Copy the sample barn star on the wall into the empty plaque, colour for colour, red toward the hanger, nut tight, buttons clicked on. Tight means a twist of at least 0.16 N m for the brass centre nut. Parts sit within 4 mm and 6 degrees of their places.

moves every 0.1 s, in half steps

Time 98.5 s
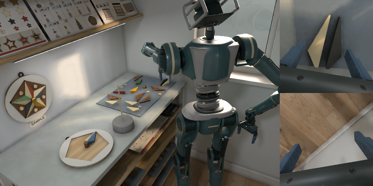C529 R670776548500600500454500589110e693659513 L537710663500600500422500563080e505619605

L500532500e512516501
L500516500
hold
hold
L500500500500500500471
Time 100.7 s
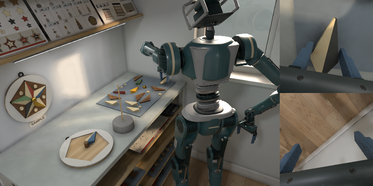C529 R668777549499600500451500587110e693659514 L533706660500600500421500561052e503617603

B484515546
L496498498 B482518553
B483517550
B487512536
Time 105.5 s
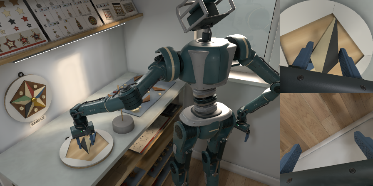C529 R657776552500600500438500578110e687659523 L415700464500600500408500462052e481619444

hold
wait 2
L502500502
L502500504
hold
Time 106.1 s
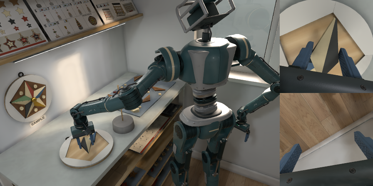C529 R657776552500600500438500578110e687659523 L415700465500600500408500462052e481619444

hold
hold
L500522498504500500500
L500546498508502500500
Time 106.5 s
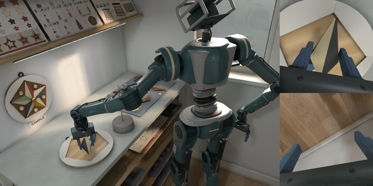C529 R657776552500600500438500578110e687659523 L415702465500600501408501462052e481619444

L500550498
L500542500
L500530500
L500520498
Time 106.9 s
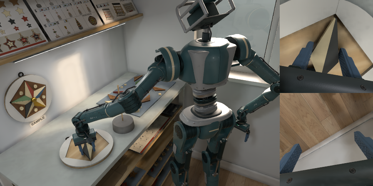C529 R657776552500600500438500578110e687659523 L415712465500600503407501463052e480624445

L500512498
L500508500
L500506502
L498502504
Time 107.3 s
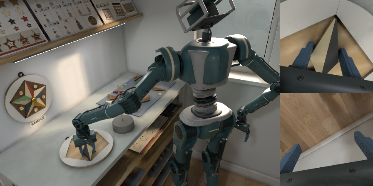C529 R657776552500600500438500578110e687659523 L415714465500600503407501463052e479625446

L498500504
hold
L500502502
hold
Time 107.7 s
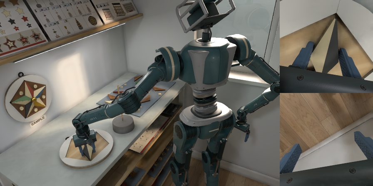C529 R657776552500600500438500578110e687659523 L415714465500600503407501463052e479625446

hold
hold
L500500500500500500510
L500500500500500500507
hold
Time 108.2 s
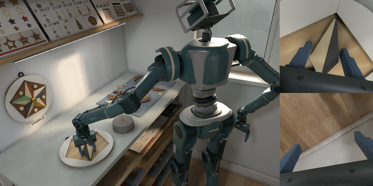C529 R657776552500600500438500578110e687659523 L414714465500600503407501463059e479625446

hold
L500488500
L500470500
L500450500
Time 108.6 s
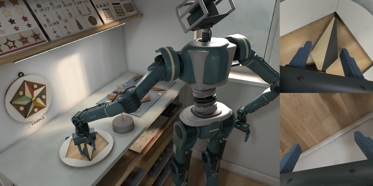C529 R657776552500600500438500578110e687659523 L414711465500600503407501463059e480624446

L500432500
L499438520502496500500
L495464550502490500500e492492504
L492484584504484502481e479504513
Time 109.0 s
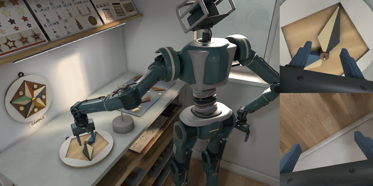C529 R657776552500600500438500578110e687659523 L414699472499600504409501458059e480619444

L488490612504480502500e465502524
L491490628504476502500e454500534
L495492632506474502500e454504538
L499494632506474504500e452502542
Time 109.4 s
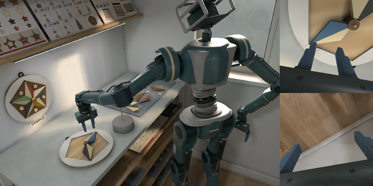C529 R657776552500600500438500578110e687659523 L412697500496600507418501442040e472619451

L503494630506476504500e449498547
L509496631506476504500e449498553
L511498633506474504500e447496563
L517500631504474504500e446492571
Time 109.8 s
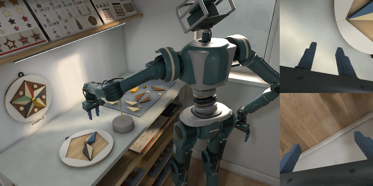C529 R657776552500600500438500578110e687659523 L414696528492599508430500428040e460619463

L521502629504474504500
L527502630506474504500
L532504626506474504500
L538508624504474504500
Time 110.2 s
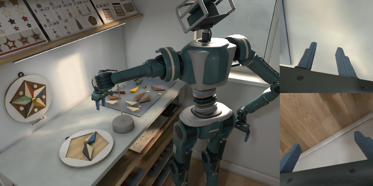C529 R657776552500600500438500578110e687659523 L420696556487599509446500416040e449614482

L542510624504474504500
L544510622504476504500
L548510621504476504500
L545516602502478504500
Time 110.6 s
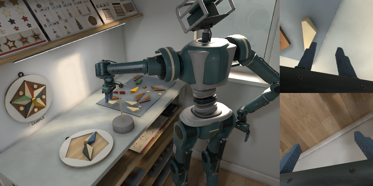C529 R657776552500600500438500578110e687659523 L428698579482598507460500408040e444611508

L532524574502484504500
L518524541502490502500
L507512516
hold
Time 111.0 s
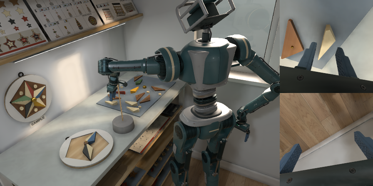C529 R657776552500600500438500578110e687659523 L433702590480598506468500405040e445612521

hold
hold
hold
L498528496
L498554492
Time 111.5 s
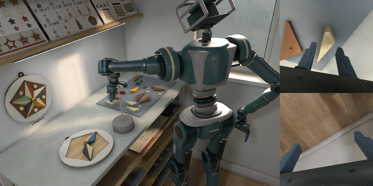C529 R657776552500600500438500578110e687659523 L432706589480598506468500405040e445613522

L498554492500502498500
L500534498500502500494
L500516500
L500506500500500500494
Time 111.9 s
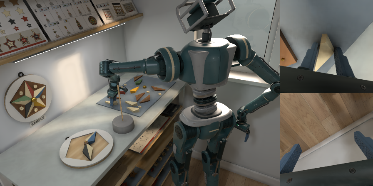C529 R657776552500600500438500578110e687659523 L432713589480598507467500406031e446616524

L500500500502500500494
L500500498500500500494
hold
L500498500
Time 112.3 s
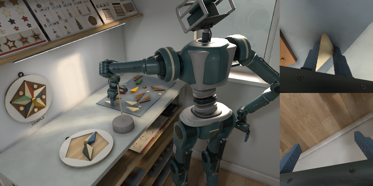C529 R657776552500600500438500578110e687659523 L432713588480598507467500406028e446616524

L500480502500500500494
L500460502
L500446504500504500500
L505446510500510500500e497478486
